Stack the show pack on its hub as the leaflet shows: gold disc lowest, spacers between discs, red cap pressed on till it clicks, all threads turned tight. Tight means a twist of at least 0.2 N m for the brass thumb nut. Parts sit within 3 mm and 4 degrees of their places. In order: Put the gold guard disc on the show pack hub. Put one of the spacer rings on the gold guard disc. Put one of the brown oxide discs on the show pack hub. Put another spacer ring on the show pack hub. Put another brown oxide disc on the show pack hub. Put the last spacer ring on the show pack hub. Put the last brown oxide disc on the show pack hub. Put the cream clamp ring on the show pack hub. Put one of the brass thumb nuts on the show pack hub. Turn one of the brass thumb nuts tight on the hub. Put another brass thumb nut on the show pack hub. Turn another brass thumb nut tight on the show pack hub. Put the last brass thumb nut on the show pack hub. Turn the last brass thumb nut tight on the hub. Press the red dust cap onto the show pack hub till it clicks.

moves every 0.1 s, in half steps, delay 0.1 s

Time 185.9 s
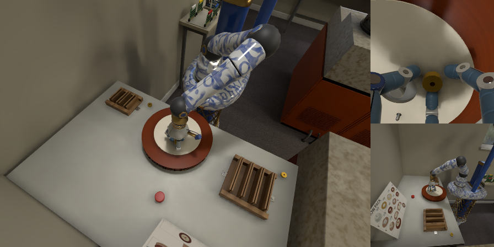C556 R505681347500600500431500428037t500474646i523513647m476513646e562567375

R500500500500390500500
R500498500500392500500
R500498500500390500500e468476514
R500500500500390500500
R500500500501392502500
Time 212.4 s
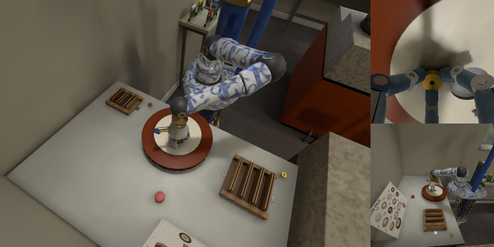C556 R505681347500600500535500594020t500482645i516509645m484508645e577587368

R500498500500526500500
R500498500500518500500
hold
hold
R500498500500498500500t500516492i478490487m520485487
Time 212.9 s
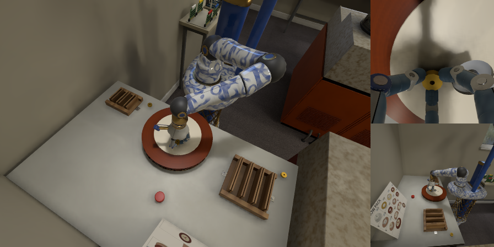C556 R505681347500600500548500588020t500482645i516509645m484508645e577588368

R500498500500496500500t500506497i491498496m506493496
R500496500500494500500t500499500i500501500m499500500e503504500
R500496500500494500500t500499500i501501500m499500500
R500490500500494500500t500498500i501501500m499500500
R500484500500496500500t500498500i501501500m498500500
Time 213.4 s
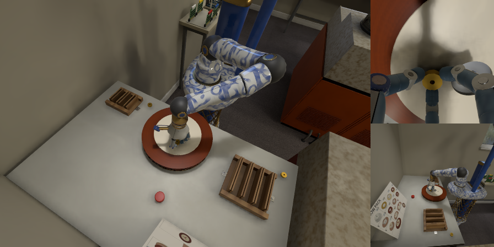C556 R506681347500600500544500590024t500480646i518510646m483510646e578588369

R500480500t500494500i504503500m494503500
R500480500t500492500i507505500m491505500
R498482501t500492501i507504501
R498484501i505503501m495503501
hold
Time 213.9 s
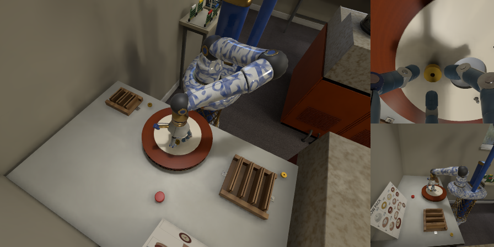C556 R505676347500600500542500591042t500471646i525514646m474514646e578585370

Rm499501500
Rm500501500
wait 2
R495496507
R489494515
R479488528500502500500
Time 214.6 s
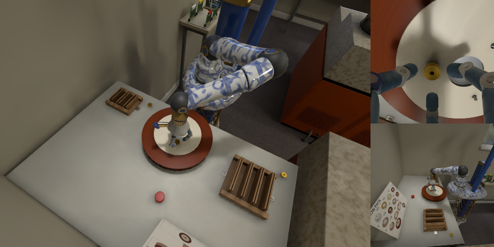C556 R505675347500600500542500591045t500470647i526515647m473515647e577584370

R468484543502504499500e478490495
R454482560500508497500e464486491
R444484573500508497500e451484489
R437488584502508499500e443484488
R437496590502510499500e433488486
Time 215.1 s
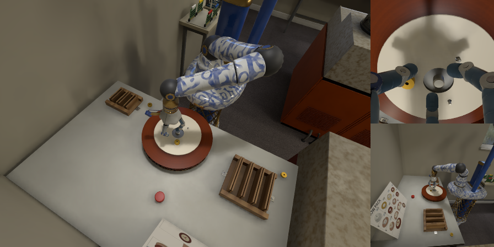C556 R493671362502600500547500588045t500470647i526515647m473515647e567580368

R437506593502510499500e423494484
R438514594503510500500e419500485
R441520594501510502500e416506487
R444522595501510502500e411508491
R446522598501510502500e405510496
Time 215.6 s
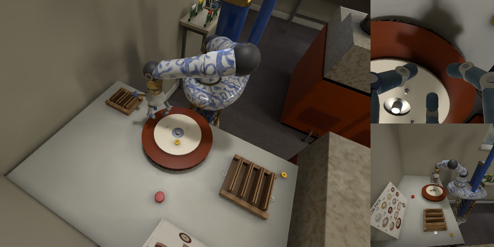C556 R477674387502600500555499583045t500470647i526515647m473515647e544579364

R451522597501510502500e405512502
R455522595501510504500e407512508
R463522589501510504500e415514511
R476532565
R485540538501504502500
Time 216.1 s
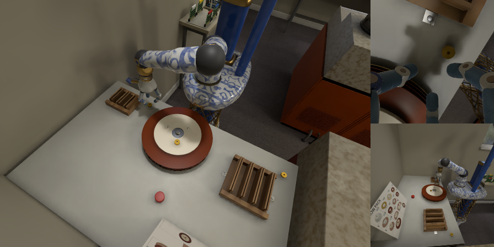C556 R465680412501600499563500578045t500470647i526515647m473515647e520583366

R494534518
R500522506
R501510502
hold
hold
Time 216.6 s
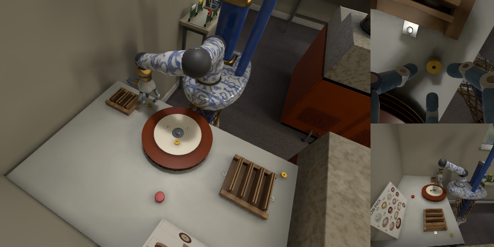C556 R464687415501600500563500577045t500470647i526515647m473515647e516586367

R500502500500498503500t500503500i498499500m502499500
R500506500498494501500t500503499i496498499m504498499
R502512499500490500500t500510496i487493495m513492495
R503518500500484500500t500501500i499499500m502499500
R504522502500480500500t500506498i493496497m508496497
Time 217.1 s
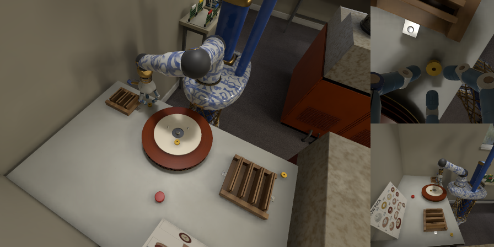C556 R464690415500600500557500582028t500476644i519511644m481511644e515587366

R503526503500478500500t500497502i505503502m495503502
R501530502500482500500i504502502m496502502e490524495
R501534502500488500500t500496502
R501528502
R501518502
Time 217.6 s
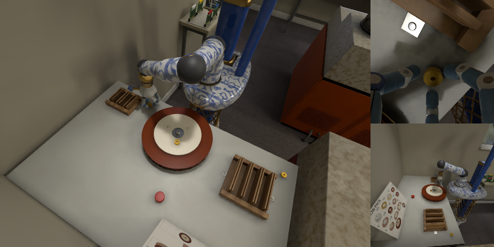C556 R464698416500600500546500589037t500473647i523513646m477513647e512592366

R500508500
hold
hold
Rt500506500i495498500m505497500
Rt500511500i490495500m510495500
Rt500504498i495497498m505497498
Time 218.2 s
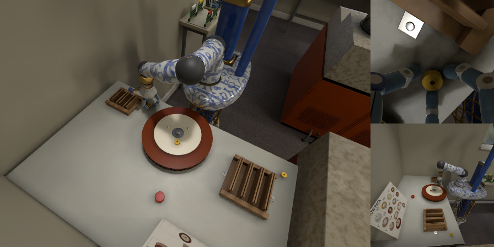C556 R464699416500600500546500589028t500479647i519511647m481511647e511593366

Rt500511495i485491493m515491493
Rt500519489i476486484m524486484
R500500500t500524487i471483480m528484480
hold
Rm527485481
Ri473484481
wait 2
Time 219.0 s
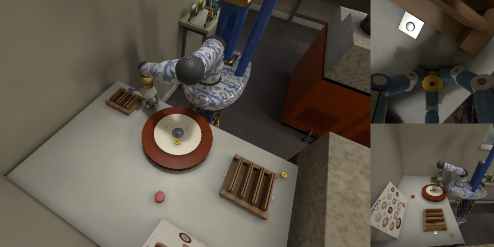C556 R464699416500600500546500589020t500482645i515509645m485509645e511593366

R500492500
R500482500500496500500
R500470500500484500500
R500460500500470500500
R502456496502446499500e520476502
R504458489500422497500e523474502
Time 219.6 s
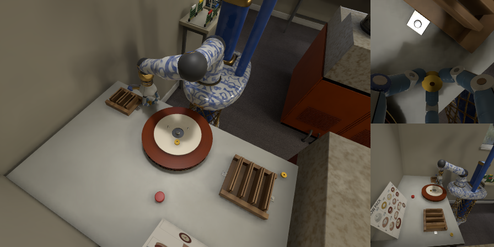C556 R464692416500600500530500595020t500482645i515509645m485509645e515587366

R505464478500406497500e525468505
R507468474500400497500e529466507
R507472468500396497500e531468505
R512478464499396498500e532468507
R513482463497396497500e532466510
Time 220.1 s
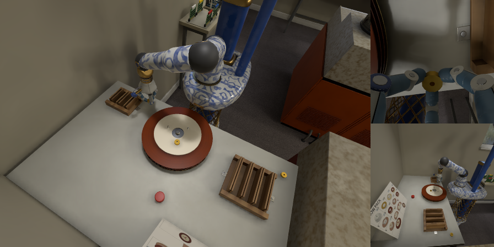C556 R466683409502600501444500583020t500482645i515509645m485509645e523578368

R515482462499396498500e532466513
R516484460499396498500e532466513
R518486459497396497500e529466515
R519486460497398497500e527466519
R522486461497398500500e528464521
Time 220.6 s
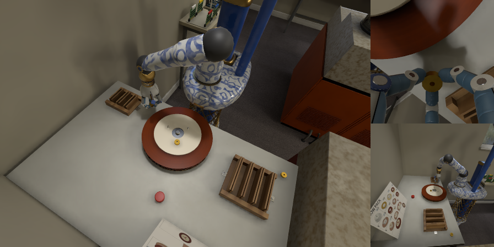C556 R471679398503600501400503501020t500482645i515509645m485509645e532569372

R525488461497396500500t500522488i473483481e526464522
R525488461497396497500e522464526
R525486461497398497500e520464530
R526486462496398498500e520464530
R529488463497396500500
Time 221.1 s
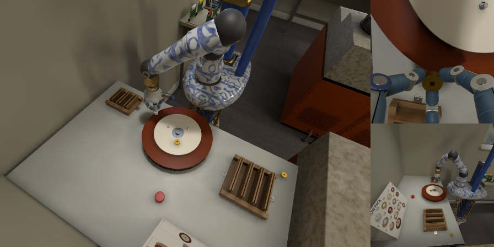C556 R477675388503600501442503418019t500482645i516509645m485509645e538559379

R529488463499396498500
R528486466499398498500e510470531
R527488467497398500500e509472532
R528490468497396500500e504472533
R528490471497396500500e501474533
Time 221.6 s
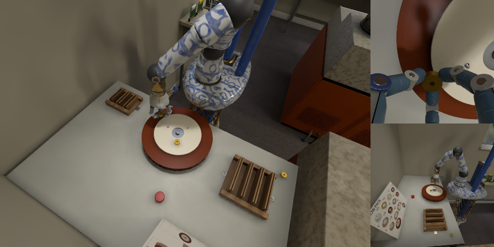C556 R485672378502600502534501406019t500482645i516509645m485509645e540551388

R526490472497396500500e499476533
R525492474497398500500e496480529
R523492475498402501500e495482525
R522494476498412501500e494486521
R517500480497428500500e492492515
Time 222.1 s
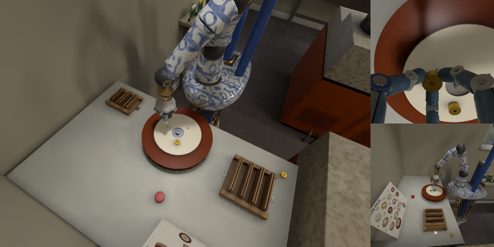C556 R492670371500600501596500473019t500482645i516509645m485509645e540546395

R512506487497446500500
R508512491498466501500
R505514496498486501500
R502510499
R498502501500500500500m526484482
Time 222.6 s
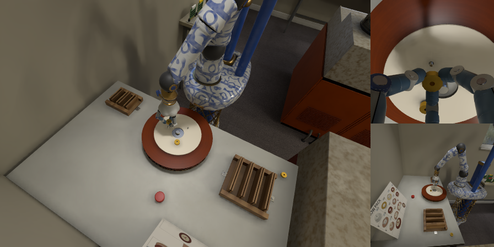C556 R495673368500600500600500508019t500482645i516509645m485509645e538546395

hold
hold
R498506501e487500500
R498514501e480502498
R497520503e476506494
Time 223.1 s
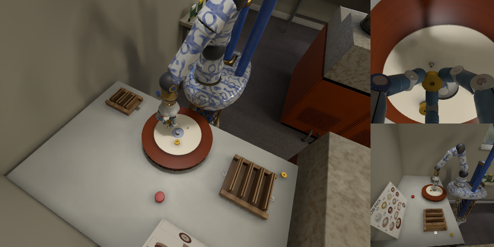C556 R494674368500600500600500508019t500482645i516509645m485508645e536546395

R496524501e474508493
R498520501e476508497
R498514501e483504499
R500510500e486502499
R500508500e487502500
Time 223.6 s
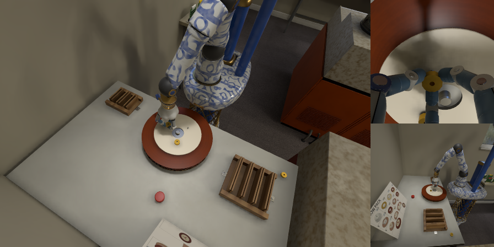C556 R494679369500600500600500508019t500482645i516509645m485508645e530548393

R500508500e489504499
R500508500e489504499
R500508500e488502502
R500506500e488502502
hold
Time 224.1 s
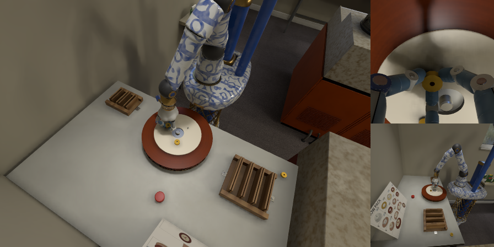C556 R494681369500600500600500508019t500482645i516509645m485508645e527548394

hold
Ri473482481
hold
R500504500500502500500
R500504500500516500500
R500504500500536500500
R500504500500568500500
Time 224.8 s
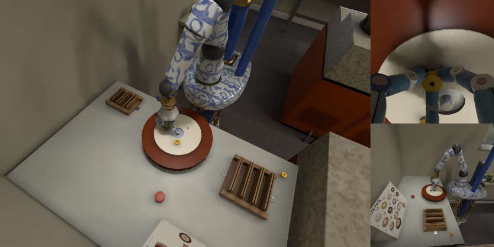C556 R494681369500600500600500500019t500482645i516508645m485509645e528548393

R500504500500596497500
R500504500500610497500e529514476
R498504501500612500500
R501502502500614500500i472484480m525483482
R501502502500614500500e532516473
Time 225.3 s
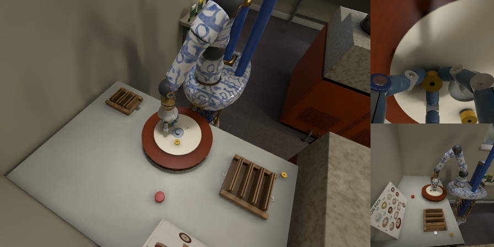C556 R493681369500600500562500422019t500482645i517508645m486509645e535551388

R500504503502612499500
R501502502500614500500e534522472
R501502502499614498500
R501502502499612498500e533524474
R501502502500614500500
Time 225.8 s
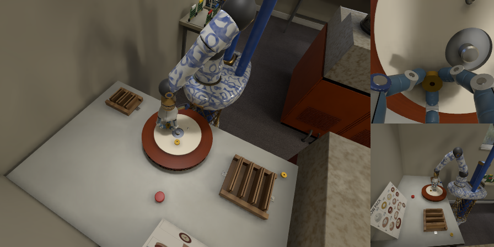C556 R493681369500600500464500407019t500482645i516508645m485509645e544556382

R501502502500612500500
R501502502499612498500e530528477
R501502502499614498500
R501502502500612500500
R501502502502612499500i472484480m525482482e530532477
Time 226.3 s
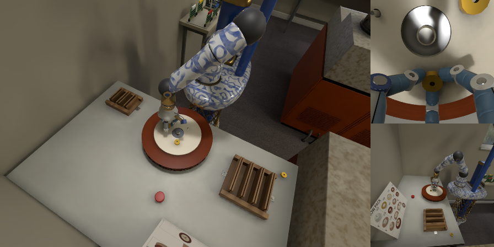C556 R493681369500600500401500483019t500482645i516508645m485509645e552563376

R503502500502614499500
R503502500500612500500
R501500502500612500500e527530482
R503500500500612500500
R503500500500612500500
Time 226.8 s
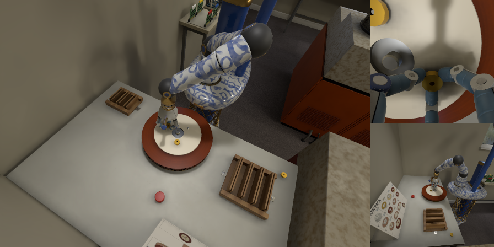C556 R493681369500600500435500576019t500482645i516508645m485508645e559571371

R503500500500614500500e522530486
R502500499500612500500
R502500499500612500500e521532488
R500500500500612500500
R500500500500612500500
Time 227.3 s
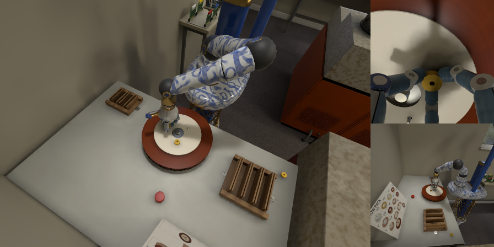C556 R494681369500600500533500594019t500481645i516508645m485507645e564578368

R500500500500612500500e512526490
R500500500500604500500
R500500500500564500500
R500500500499524498500
hold
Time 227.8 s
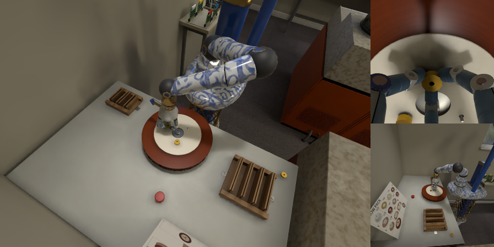C556 R494681369500600500591500541019t500482645i516508645m485507645e566582367

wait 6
Rt500512494i485491492m514491492
Rt500499500i499500500m501500500
R500502500501498502500i501500500m499500500
R500502500501496502500t500499500i501501500m499501500
R500500500500482500500t500499500i501501500m499501500e500504500
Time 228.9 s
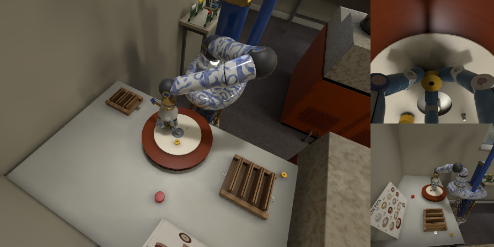C556 R494681369500600500591500542023t500479646i517509646m483508646e567582367

R500500500500464500500t500498500i502501500m498501500
R498498501500434500500t500495500i505503500m494504500
R500498500500408500500t500495500e488480507
R500500500500396500500t500497501i504502501
R500500500500394500500i502501501e488478507
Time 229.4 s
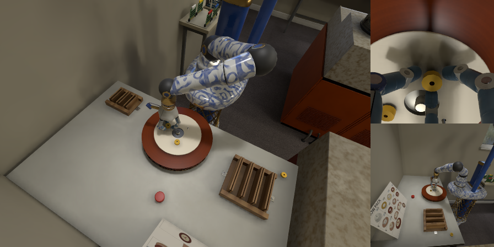C556 R494681369500600500555500584035t500474646i522512646m478512646e564578368

R498498501500392500500t500499501m500501501
R498500501500392500500
R500500500500394500500e485476510
R500498500500394500500
R500498500498394501500e485474513
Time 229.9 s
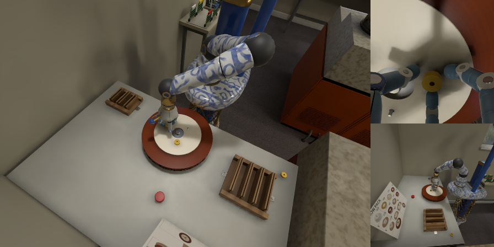C556 R494681369500600500459500591037t500473647i523513647m477513647e560571371

R500500500498394501500
R501500502500394500500
R500500500500392500500e477474517
R500500500500394500500
R500498500500394500500
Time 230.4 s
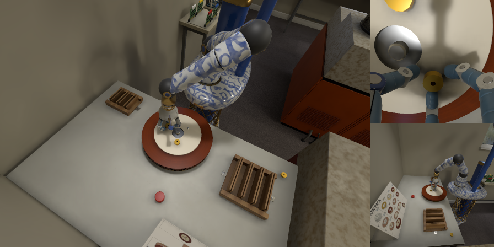C556 R493681369500600500401500516037t500473647i523513647m477513647e554564375

R500498500500394500500e474474519
R500500500500394500500
R500500500501394502500
R500498500500394500500e471476519
R500498500500394500500
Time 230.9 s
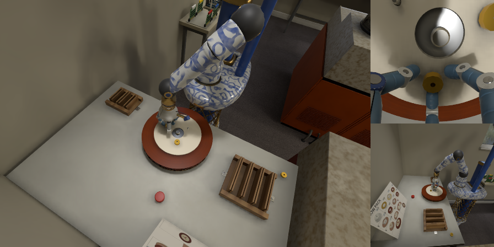C556 R494681369500600500433500426037t500473647i523513647m477513647e546557381

R500500500500394500500
R500500500500394500500e471482522
R500498500500394500500
R500500500501394502500
R500500500500392500500
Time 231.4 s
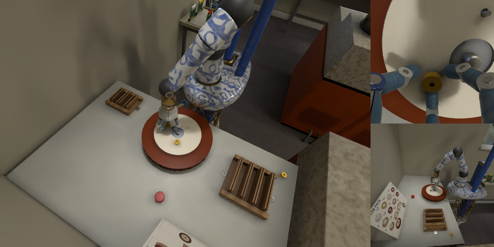C556 R494681369500600500525500403037t500473647i523513647m477513647e538552387

R500500500500394500500e471488519
R500500500500394500500
R500500500500394500500
R500500500498402501500
R500500500498438501500
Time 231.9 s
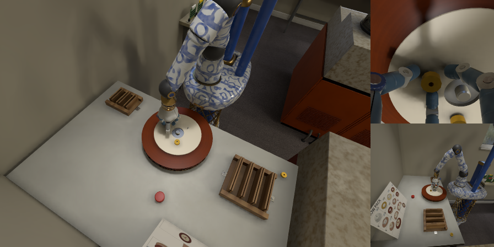C556 R494681369500600500595500468037t500473647i523513647m477513647e529549392

R500498500500478500500
hold
hold
Rt500504500i497499500m503498500e508502494
Rt500509500i493496500m508496500
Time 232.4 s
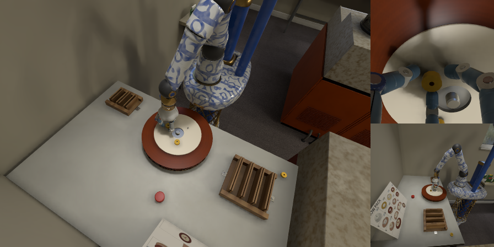C556 R494681369500600500599500486037t500473647i523513647m477513647e529549393

Rt500504499i497498499m504498499
Rt500511496i486492494m514492494
R500500500500502500500t500501500i497498500m504498500
R500500500500504500500i501501501m500500501
R500500500500512500500t500509496i490494495m511493494
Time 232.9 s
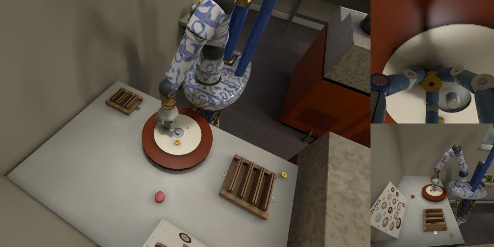C556 R494681369500600500599500485023t500480647i517509646m483510647e530549392

R500500500500526500500t500519490i478488486m523486485
R500500500500560500500
R500500500500592500500t500516492i480490488m520488487
R501498502500606500500t500517491i478489487m521486486e532512479
R501498502500608500500t500520489i476487484m524485483
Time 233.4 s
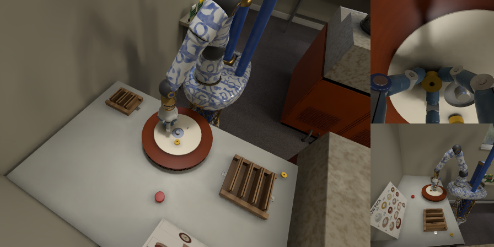C556 R494681369500600500578500437020t500481646i516508645m485509646e534550389

R501500502500608500500t500522487i473486481m527483480
R501500502499608498500i473485481m528483479e532516476
R501498502500608497500
R501498502502608499500
R501500502500608500500e534522479
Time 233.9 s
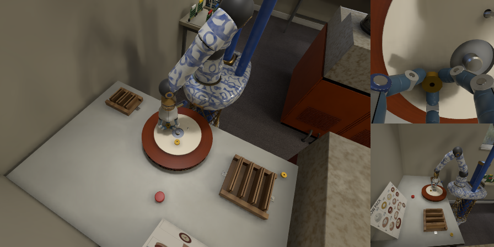C556 R493681369500600500488500401019t500482645i515509645m485509646e543555383

R501498502500608500500
R501498502500608500500
R501500502500608500500e530526477
R501498502499610498500
R501498502499608498500e529528478
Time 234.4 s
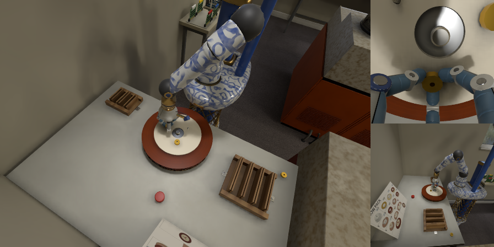C556 R493681369500600500410500457019t500482645i516509645m485510646e551561377

R501498502502608499500
R501498502502608499500
R501498502500608500500e526528484
R501498502500608500500
R501498502500610500500t500521488i472486480m526481479
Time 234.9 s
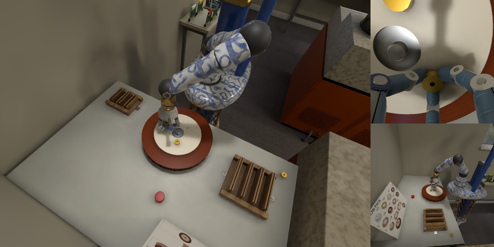C556 R494681369500600500415500553019t500482645i516508645m486510645e558569372

R501498502500608500500e521528488
R501498502500608500500
R501498502500608500500e518528487
R500498500499610498500
R500498500500610500500e515526490
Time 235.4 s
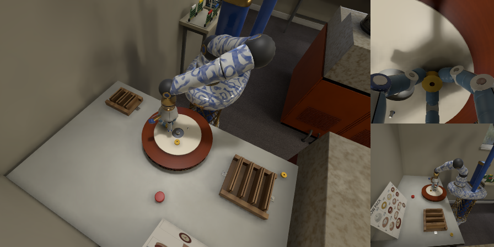C556 R494681369500600500500500600019t500482645i515509645m485509645e563576369

R500498500500610500500
R500498500500608500500e516526491
R500498500500608500500
R500498500500600500500e512522493
R500498500500564500500
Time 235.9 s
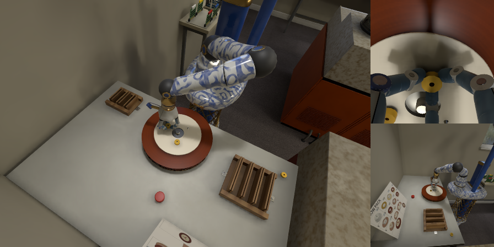C556 R494681369500600500585500553019t500482645i515509645m485508645e567583366

R500498500500524500500
hold
hold
Rm528484479
hold
R500496500
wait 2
Rt500511495i485492492m515491491
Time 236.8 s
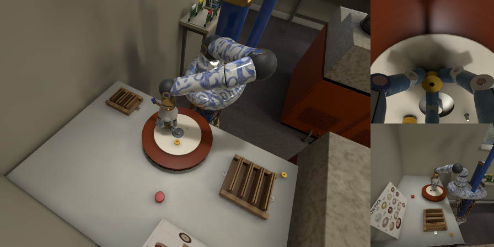C556 R494681369500600500593500536020t500482645i515509645m485509645e567583366

R500496500500498500500t500500501i499500500m501500500
Rt500499500i501500500m499500500
R500496500500496500500t500499500i501501500m499500500
R500498500500482500500t500499499i501501499m499501499
R500498500500464500500t500498499i501501499m499501499
R500498500500434500500t500496499i503501499m497502499e494488505
